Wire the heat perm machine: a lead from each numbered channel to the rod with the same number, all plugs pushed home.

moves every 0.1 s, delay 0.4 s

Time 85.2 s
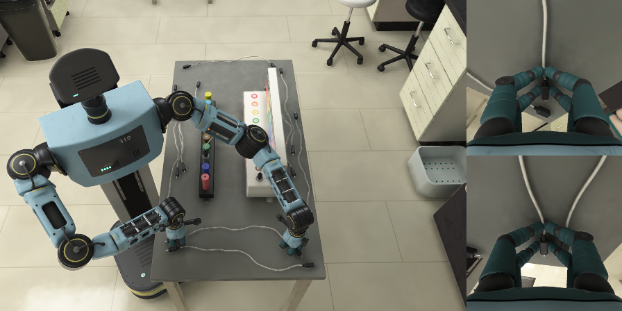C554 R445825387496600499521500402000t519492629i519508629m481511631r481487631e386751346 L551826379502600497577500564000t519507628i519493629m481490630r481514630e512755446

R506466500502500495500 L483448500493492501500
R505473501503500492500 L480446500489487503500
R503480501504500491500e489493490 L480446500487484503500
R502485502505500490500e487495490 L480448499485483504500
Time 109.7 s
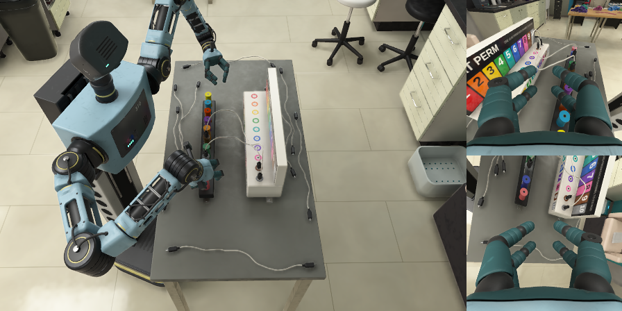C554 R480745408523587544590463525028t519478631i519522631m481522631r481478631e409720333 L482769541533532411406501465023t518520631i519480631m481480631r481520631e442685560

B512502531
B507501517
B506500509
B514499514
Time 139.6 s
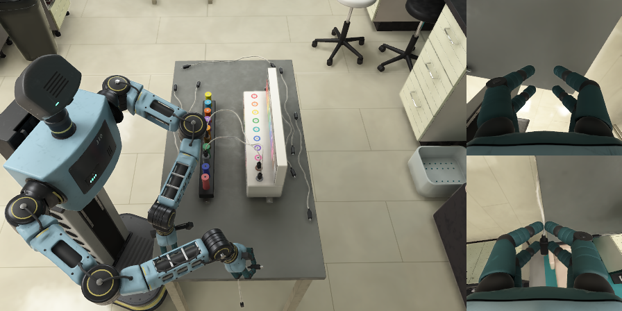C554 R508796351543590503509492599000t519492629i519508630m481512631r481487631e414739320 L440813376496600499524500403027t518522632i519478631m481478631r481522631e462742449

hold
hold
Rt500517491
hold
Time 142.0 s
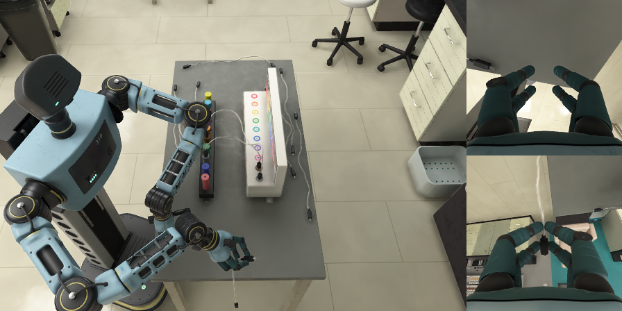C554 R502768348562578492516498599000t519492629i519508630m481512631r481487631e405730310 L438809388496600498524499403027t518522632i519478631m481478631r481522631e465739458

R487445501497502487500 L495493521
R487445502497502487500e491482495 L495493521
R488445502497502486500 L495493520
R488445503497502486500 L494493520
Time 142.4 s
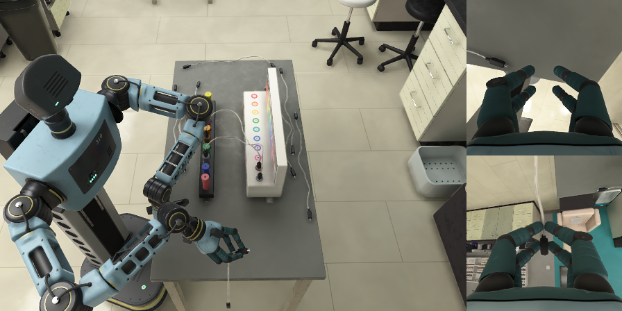C554 R497749347572568486519500598000t519492629i519508630m481512631r481487631e401725306 L436806395496600498524499403027t518522632i519478631m481478631r481522631e467737465

R488445502497502486500 L494493520
R487445503497501486500 L494493519
R486446505497501487500 L495493519
R484447510497501487500 L496494517
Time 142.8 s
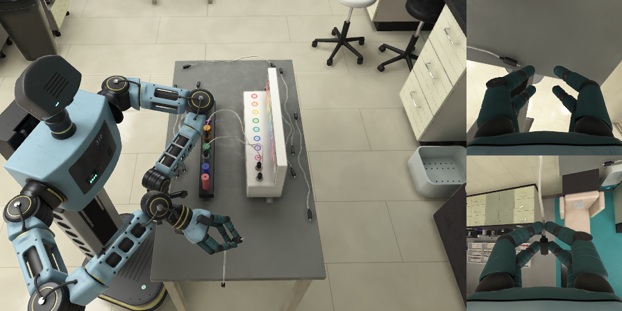C554 R494731347581556482522500598000t519492629i519508630m481512631r481487631e398719304 L434804402496600498524499403027t518522632i519478631m481478631r481522631e467736470

R482450516497501487500 L496495514
R479456525497501489500 L497496510
R478463533497500490500 L498497507
R477473541498499493500e514480514
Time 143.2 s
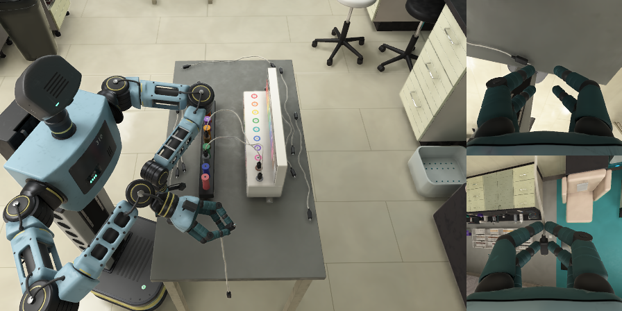C554 R490713348588542479523500597000t519492629i519508630m481512631r481487631e396715303 L433802408496600498524499403027t518522632i519478631m481478631r481522631e467735476

R477483547499497495500
R479496550500495498500 L499500501
R482508550500493500500
R488523543500492504500
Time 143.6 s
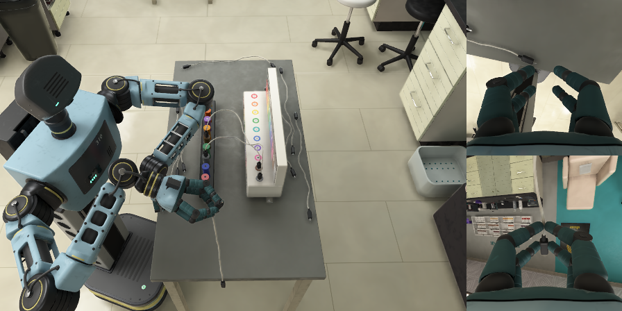C554 R484699356593530477524500597000t519492629i519508630m481512631r481487631e397709305 L432801411496600499524499403027t518522632i519478631m481478631r481522631e467734479

R494535534501492507500
R500545523501493510500
R505550515502493511500
R511552509501495512500
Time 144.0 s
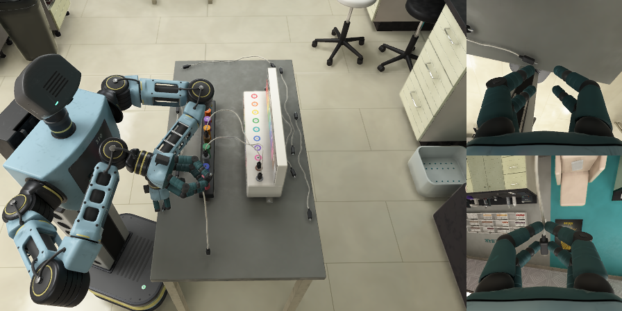C554 R477698372595527483518500598000t519492629i519508630m481512631r481487631e403704311 L432801411496600499524500403027t518522632i519478631m481478631r481522631e467734480

R516552506501496512500e506520500
R522550503501497511500e506518502
R526547502501498510500
R529546500501499510500
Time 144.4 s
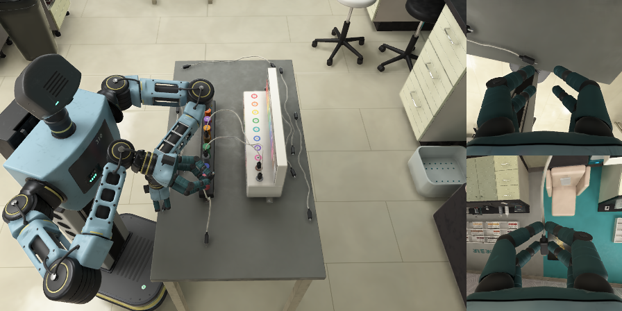C554 R478712380592538490510500599000t519492629i519508630m481512631r481487631e408708314 L432801411496600499524500403027t518522632i519478631m481478631r481522631e467734480

R531545500501500510500
R532545499501500510500
R532544499501500510500
R532544498501500509500 L500500498
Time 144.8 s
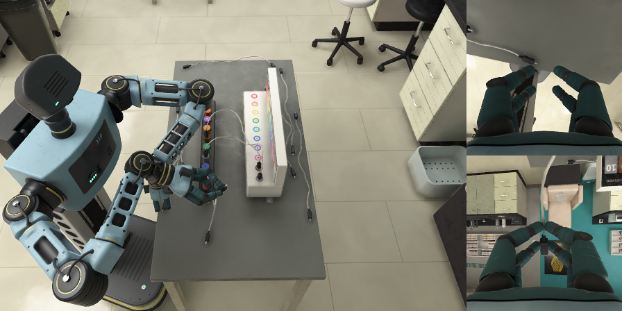C554 R486729381587549493507500600000t519492629i519508630m481512631r481487631e410715314 L432801411496600499524500403027t518522632i519478631m481478631r481522631e467734480

R533543498501500509500 L501500496
R535542497501500508500 L502500491
R537540496501501507500 L503499488
R538539495500501506500 L504499484
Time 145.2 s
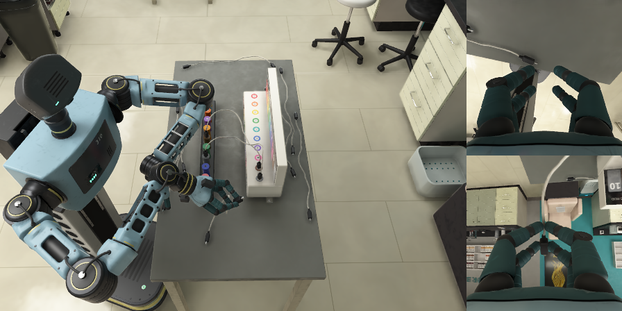C554 R496745381581559494507500600000t519492629i519508630m481512631r481487631e414721318 L432801411496600499524500403027t518522632i519478631m481478631r481522631e467734480

R539538494500501505500e514512525 L506499481
R539537494500501505500e514512528 L506500480
R539536493501501505500e514512531 L506500480
R537535494501501505500e514511534 L506500481
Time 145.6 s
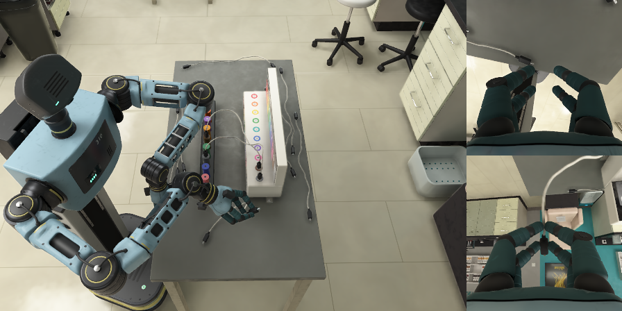C554 R508759380574566494508500600000t519492629i519508630m481512631r481487631e418726323 L433801408496600499524500403027t518522632i519478631m481478631r481522631e467734478

R534532494501501504500 L505499482
R528525495500501503500 L504499485
R521519496500501502500 L503499489
R512510498 L501499493
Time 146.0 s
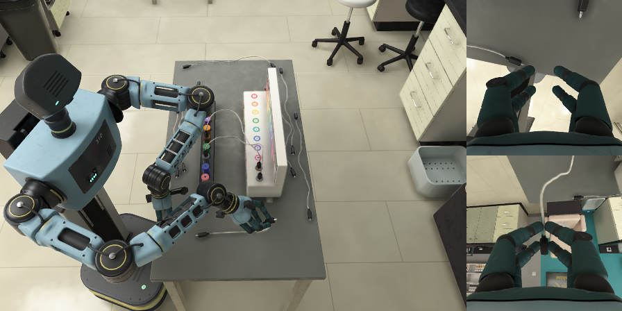C554 R522772378570572493509500600000t519492629i519508630m481512631r481487631e423730332 L436801402496600499524500403027t518522632i519478631m481478631r481522631e468734472

R505504499 L500499497
hold
hold
L499500500
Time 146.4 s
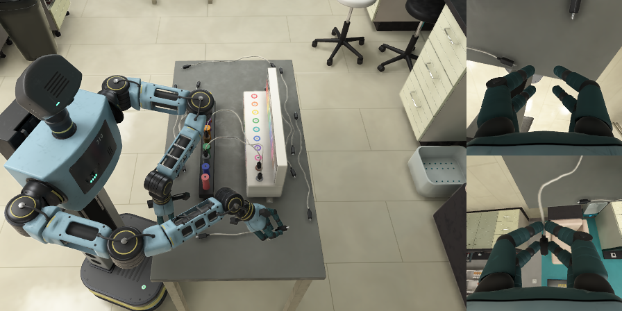C554 R531781376566575493510500599000t519492629i519508630m481512631r481487631e426733343 L437801397496600499524500403027t518522632i519478631m481478631r481522631e467734468

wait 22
R498496500 L507501497500498500500
R498492500 L517503493500496500500
R498488499500500499500 L530505488500492500500
R498484499 L540506484500490499500
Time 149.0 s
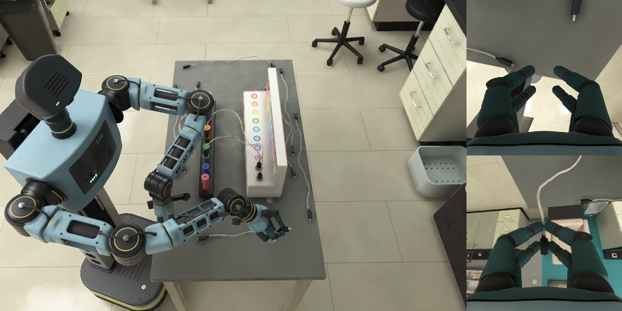C554 R532781376567574493510500599000t519492629i519508630m481512631r481487631e427734345 L438801396496600499524500403027t518522632i519478631m481478631r481522631e467734467

R497480499501499498500 L550508480499487499500
R496478499 L556510478499486499500
R496478499 L553515481499485499500
R497480499501499499500 L545520486500487500500
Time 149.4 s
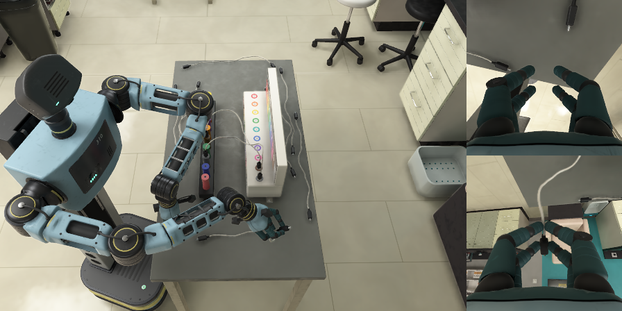C554 R532779376567574493511500599000t519492629i519508630m481512631r481487631e427733344 L444802394496600499530500404027t518522632i519478631m481478631r481522631e467735467

R497485500 L532523494500490500500
R498490500 L520523499
R498495500 L510516501
hold
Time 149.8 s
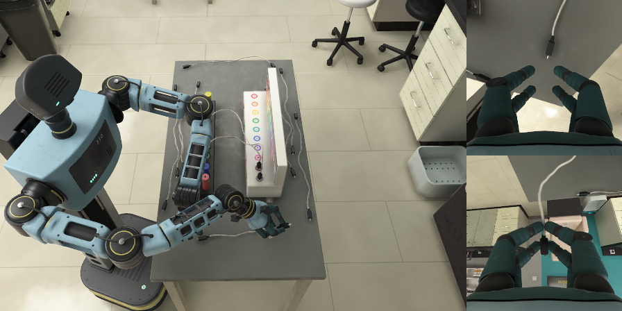C554 R531772375568573494510499600000t519492629i519508630m481512631r481487631e426731341 L461806387496600498544500410027t518522632i519478631m481478631r481522631e467736464

R498499500 L500503500
hold
L499500500
hold
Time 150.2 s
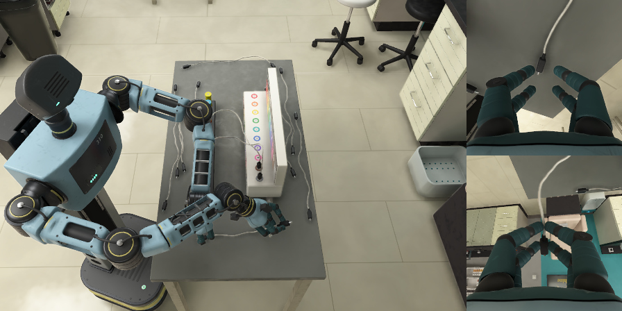C554 R531769375568573495509498600000t519492629i519508630m481512631r481487631e426730340 L468813386496600498550500413027t518522632i519478631m481478631r481522631e466740462

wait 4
L500502502500504500500
L502506503500510500500
L504510505500516500500
L505514507500520499500
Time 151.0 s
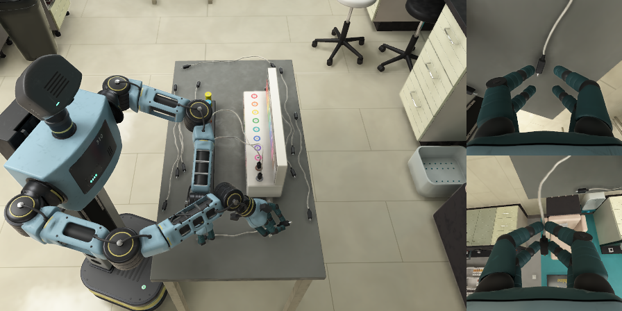C554 R531769375568573495509498600000t519492629i519508630m481512631r481487631e426730340 L468813386496600498550500413027t518522632i519478631m481478631r481522631e465740462

L508519508500520499500
L510523507500518499500
L509524505500512500500
L507522503
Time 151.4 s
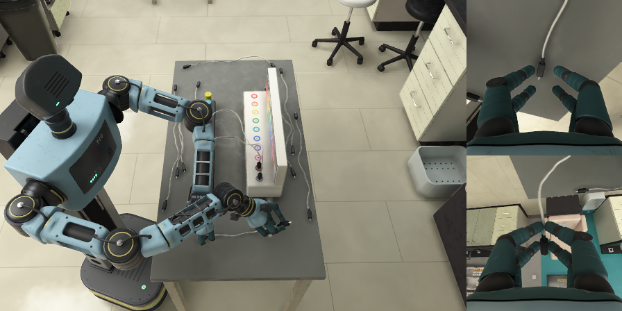C554 R531769375568573495509498600000t519492629i519508630m481512631r481487631e426730340 L469815387496600498540500408027t518522632i519478631m481478631r481522631e465741462

L503514502
L501507501
hold
hold
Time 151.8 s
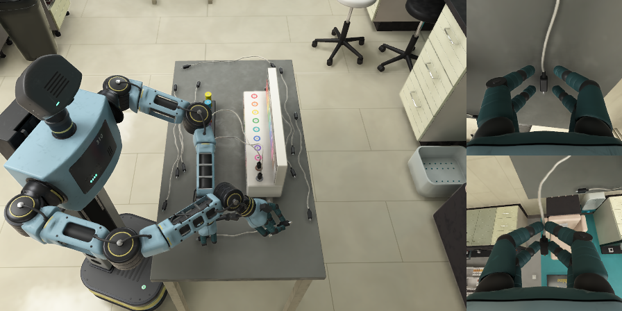C554 R531769375568573495509498600000t519492629i519508630m481512631r481487631e426730340 L473823389496600499522500402027t518522632i519478631m481478631r481522631e465743462

Lt500501500
hold
Li500499500
Lt500495500i500505500m500505500r500494500
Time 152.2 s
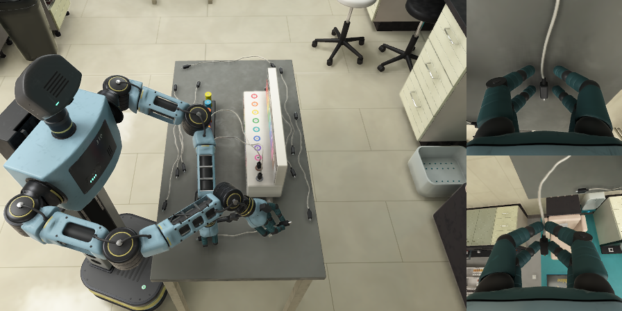C554 R531769375568573495509498600000t519492629i519508630m481512631r481487631e426730340 L473825389496600499521500402027t518521631i519478631m481478631r481522631e464745461

hold
L499501501m500505500r500494500
Lt500495500i500505500m500505500r500494500
Lt500495500i500505500m500505500r500494500
Lt500495500m500505500r500494500
Lt500495500i500505500m500501500r500499499
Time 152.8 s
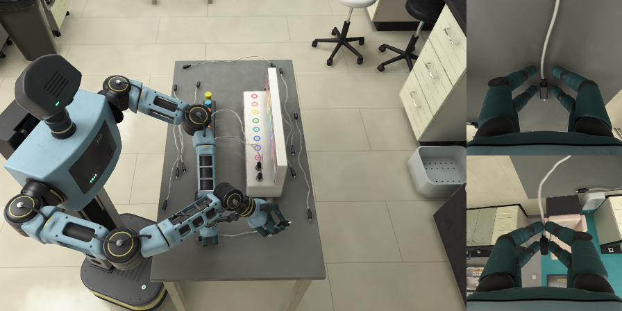C554 R531769375568573495509498600000t519492629i519508630m481512631r481487631e426730340 L474825389496600499521500402020t518518631i519482631m481482631r481517631e464745461

Lt500497499i500504499m500505498r500494498
Lt500487494i500520491m500522490r500477489
Lt500479488i500531480m500535479r500464478
Lt500480489i500530480m500536478r500463476
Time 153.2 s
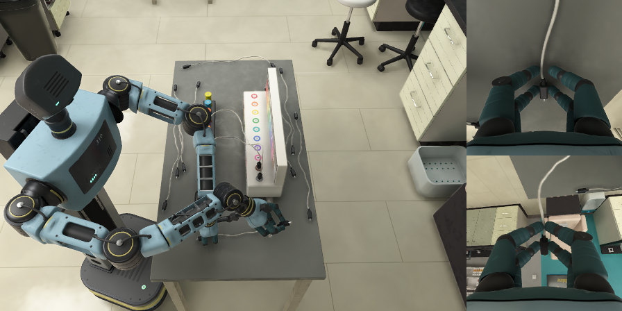C554 R531769375568573495509498600000t519492629i519508630m481512631r481487631e426730340 L474825389496600499521500402011t518513631i519486631m481485632r481513632e464745461

Lt500486492i500524485m500530483r500469481
hold
Li500524486
Lt500485492i500524485r500468480
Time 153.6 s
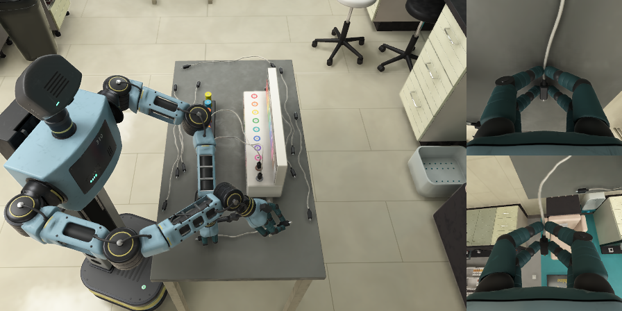C554 R531769375568573495509498600000t519492629i519508630m481512631r481487631e426730340 L474826389496600499521500402000t519507629i519492629m481488631r481512631e464745461

Li500525485m500531482r500467480
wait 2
L499497500
L500488500m500530482
L503477500
L507465501500499500500e506480503
R495499501503501501500 L510457506499496501500e507477511
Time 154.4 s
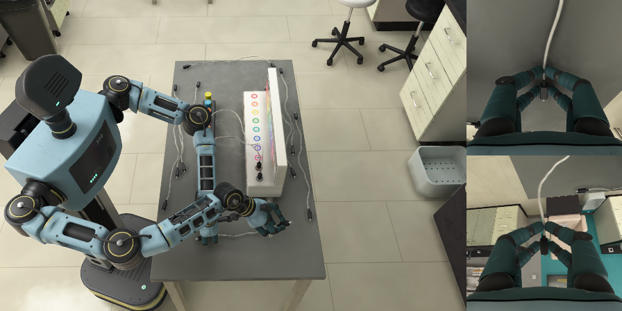C554 R531769375568573495509498600000t519492629i519508630m481512631r481487631e426730340 L474826389496600499521500402000t519508629i519492629m481488631r481512631e464745461

R491499503508502503500 L514452517498489503500
R487500504513504505500 L517451527497483505500
R484501506517504506500 L519453535498479506500
R483501507519505506500 L519455539498477507500
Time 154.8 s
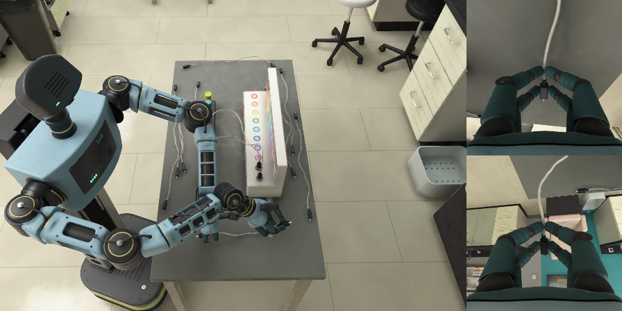C554 R531769375568573495509498600000t519492629i519508630m481512631r481487631e426730340 L475818389496600499521500402000t519508629i519492629m481488631r481512631e465742462

R482501507519505507500 L519457540499477507500
R482501506518504507500 L518459538499477507500
R483500506517504506500 L516463535500479507500
R486500506514503505500 L513468530500482506500
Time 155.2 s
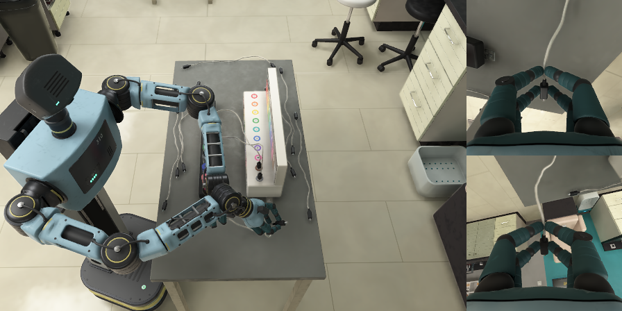C554 R527770377564576503513484598000t519492629i519508630m481512631r481487631e425730337 L481802398491599495539498408000t519507629i519492629m481488631r481512631e468734472

R489500504511503504500 L510475523501486505500
R492500503508502503500 L507482516501490503500
R494500502505501502500 L504490509
Lr500468481
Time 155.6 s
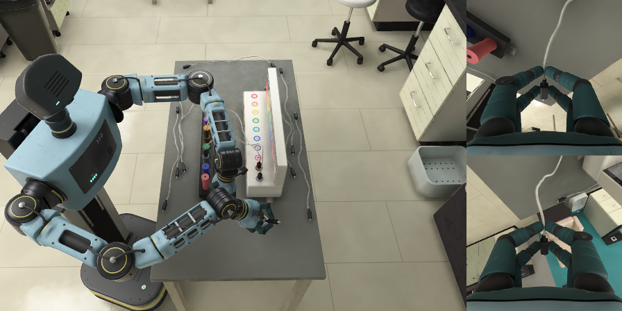C554 R522770379559579516520466592000t519492629i519508630m481512631r481487631e423733333 L487789410486598490561501421000t519507629i519492629m481488631r481512631e467729485

R498499500 L499498501
hold
hold
hold
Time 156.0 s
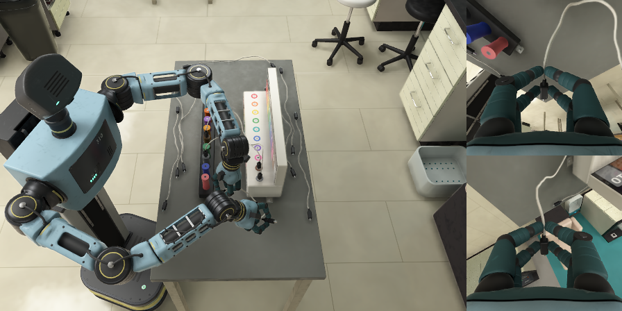C554 R519771381557579522523459588000t519492629i519508630m481512631r481487631e421735331 L489784415484598489569504428000t519507629i519492630m481488631r481512631e466727491

Li500525485
hold
hold
R497500500501500500500 L500496503500498501500
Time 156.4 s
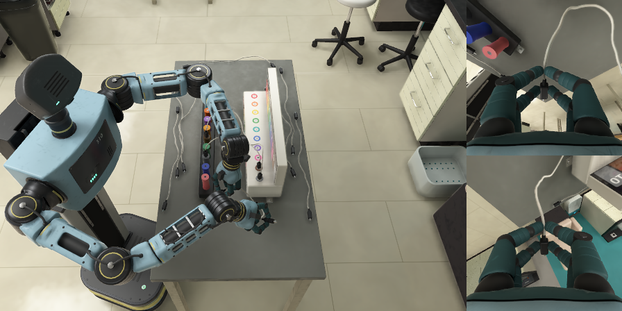C554 R519770381557579522523458588000t519492629i519508630m481512631r481487631e421735331 L489784415483598489570504428000t519507629i519491630m481488631r481512631e466727491

R495500501504501501500 L502492507500495502500
R492500503507502503500 L505485514500491503500
R489500505510502504500 L507478520500487504500
R486501506513503505500 L510472526500483506500i500525484
R484502507516503506500 L511468531500480507500
R482502508518504507500 L511467533500478508500
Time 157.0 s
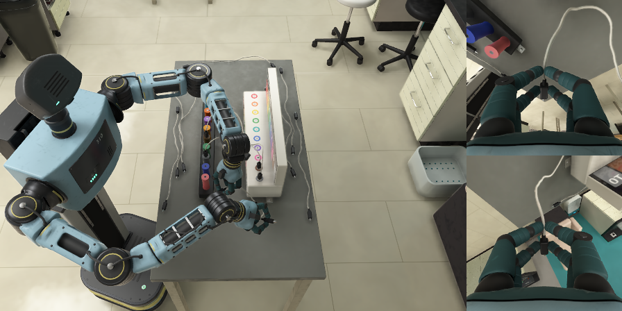C554 R519771381557579524524457587000t519492629i519508630m481512631r481487631e421735330 L490782417482598489572505430000t519507629i519491630m481488631r481512631e466727491

R481502508518504507500e491512490 L510467533500477509500
R481503508518504507500e491511490 L509469533500476509500
R481503509518504507500 L508471532499476509500i500526484
R482503508518504507500 L507474532499477510500
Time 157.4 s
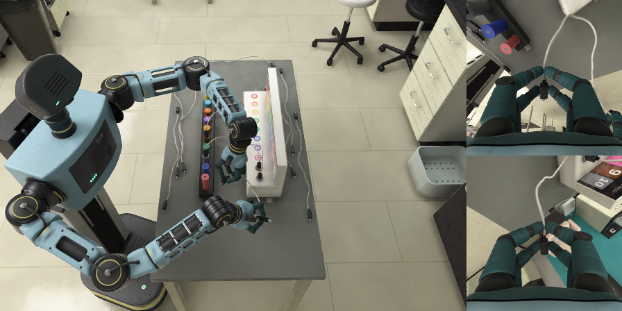C554 R515771383553578534530446579000t519492629i519508630m481512631r481487631e419738328 L494773425479597485583510446000t519507628i519491630m481488631r481512631e464724497

R482503508517503508500 L506477531499477510500
R482503508517503507500 L506479530499477510500
R482503509517503507500 L505481528499477510500
R481503509517503507500 L504484527499477510500
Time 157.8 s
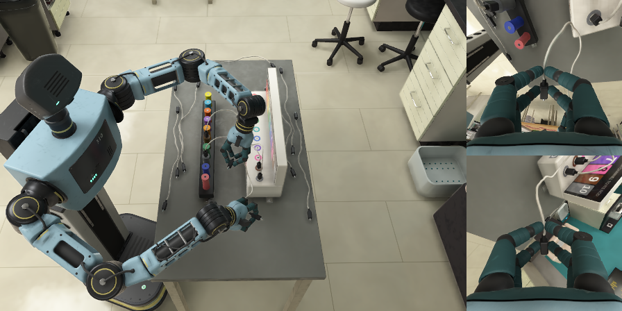C554 R509772387549574547538434564000t519492629i519508630m481512631r481487631e416742324 L497763436474594477594518470000t519507628i519491630m481488631r481512631e461722504

R481503509516503507500 L503486526498477511500
R481503508516503507500 L502488526498477511500
R482504508516503507500 L502490525498478511500
R482504509515503507500 L501493524498478512500
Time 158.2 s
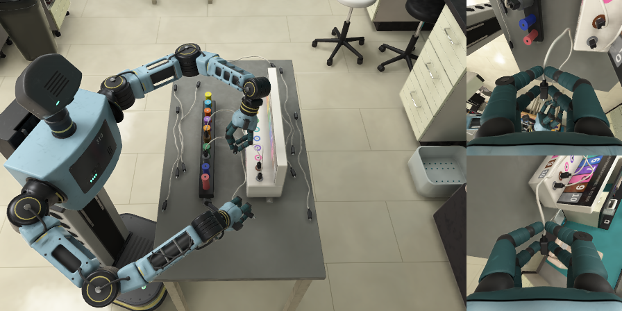C554 R503773390545567559546426549000t519492629i519508630m481512631r481487631e412747322 L499757446471590468595529495000t519507628i519491630m481488631r481512631e457721510

R481504509515503507500 L501495523498478512500
R481504509515503507500 L500497523498478513500
R481504509515502506500 L500498522497478513500
R481504509515502506500 L499500521497479513500
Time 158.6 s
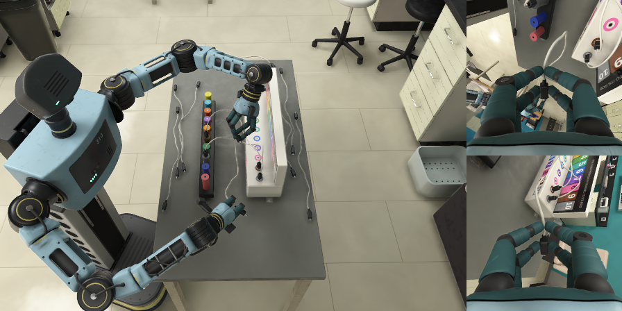C554 R497774393542559569554423533000t519492629i519508630m481512631r481487631e407752320 L501753454469586458589541518000t519507628i519491630m481488631r481512631e453721516

R481504509515502506500 L499502520497479513500
R481504509515503507500 L499504519497479514500
R481504509515503507500 L499505518497479514500
R481504509514503507500 L498506517497480515500
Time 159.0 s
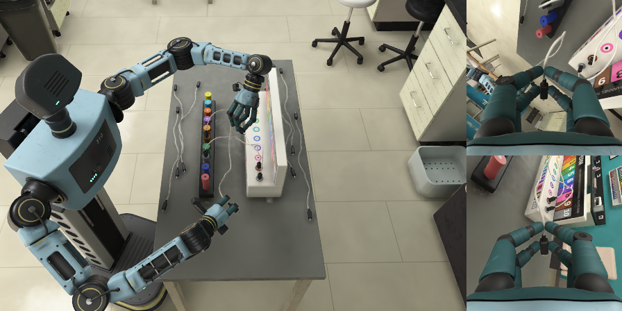C554 R492776396541550576561423518000t519492629i519508630m481512631r481487631e403758319 L501752462469580448575554538000t519507628i519491630m481488631r481512631e450722520

R480503509514502507500e485512499 L498507517497480515500
R481503509514502507500 L497508516496480515500
R481504509514502507500 L497509516496480515500
R481504509514503507500 L497509516496480515500
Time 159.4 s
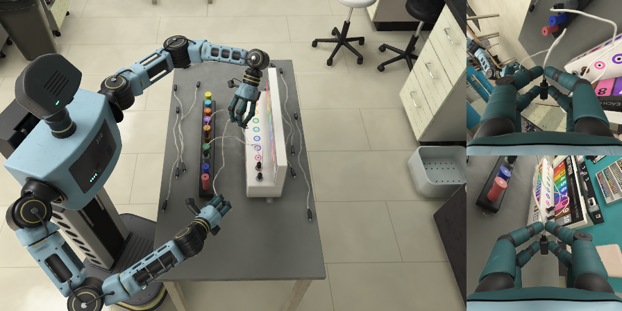C554 R486777400540540583567426503000t519492629i519508630m481512631r481487631e397763318 L501753468471573438554566552000t519507628i519491630m481488631r481512631e445723524

R481504509513503506500 L498510515496480515500
R481504509513503507500 L498511515496480515500
R481503509513503507500 L497511515496480515500
R481503509513503507500 L497511514496480515500
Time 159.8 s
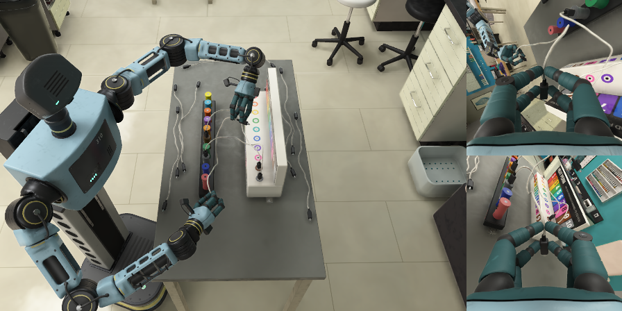C554 R480778403539529587573432490000t519492629i519508630m481512631r481487631e392767318 L501756473474565429529576558000t519507628i519491630m481488631r481512631e441724528

R481503509513503507500 L497512514496480515500
R481503509513503507500 L498512514496481515500
R482503509513503507500 L497512514496481515500
R482503509513503507500 L498512513496481515500
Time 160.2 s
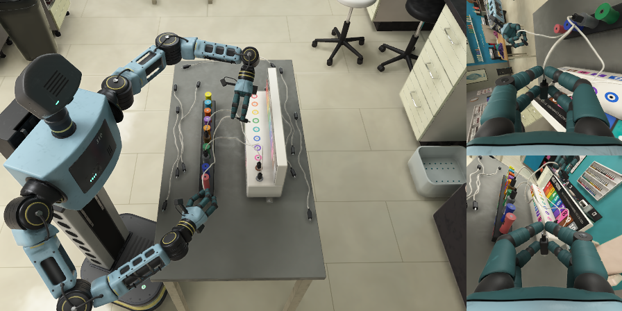C554 R474779406541519589577441478000t518492629i519508630m481512631r481487631e386772319 L501760478481557421502581558000t519507628i519491630m481488631r481512631e436725531

R482502509512504507500 L498512513496480515500
R482502509512504508500 L497512513496480516500
R483502508512504508500 L497512513496480516500
R483502508512504508500 L497511512496480515500
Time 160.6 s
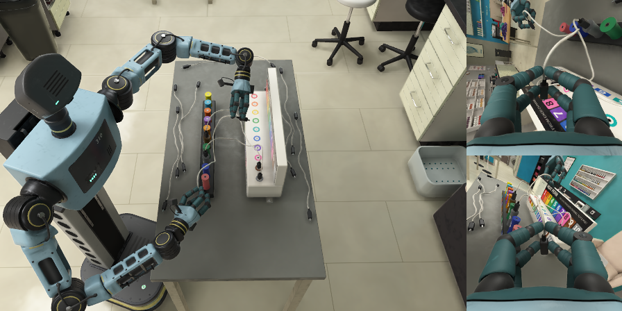C554 R469780410543510590581451467000t518492629i519508630m481512631r481487631e379776321 L501764483489551415475582552000t519507628i519491630m481488631r481512631e431725534

R484502508512504507500 L498511511496480515500
R484502508512504508500 L498511511495480515500
R485502508512504508500 L498511510495480515500
R486501507512504508500 L498511510495481515500e486500505
